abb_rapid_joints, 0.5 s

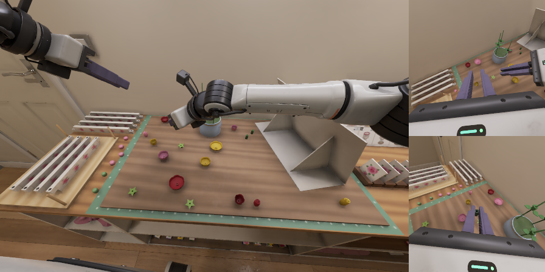R joints 98 9 -99 91 -113 40 43, 534 184 208, 44 63 -64, 82 -57 -1, 11. L joints 110 78 -79 117 -92 74 27, 512 321 352, 68 -18 -71, -26 -97 0, 22. Torso joints 307. Base. Camera 151 12 520, 71 11 -69, 15 -99 0
T_ROB_R: MoveAbsJ [98.4,8.9,-99.1,91.3,-113.5,39.6,43.2], vmax, fine, tool0;
T_ROB_R: g_MoveTo 11.4;
T_ROB_L: MoveAbsJ [110.0,77.9,-79.2,116.9,-91.7,74.5,27.0], vmax, fine, tool0;
T_ROB_L: g_MoveTo 22.4;
Set_torso [306.9];
Set_base [0.0,0.0,0.0];

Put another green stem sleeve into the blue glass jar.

T_ROB_R: MoveAbsJ [103.9,5.9,-96.7,76.7,-107.4,47.5,44.0], vmax, fine, tool0;
T_ROB_R: g_MoveTo 7.5;
T_ROB_L: MoveAbsJ [106.7,67.9,-86.3,122.4,-103.3,67.1,42.2], vmax, fine, tool0;
T_ROB_L: g_MoveTo 27.4;
Set_base [-0.1,0.0,0.0];
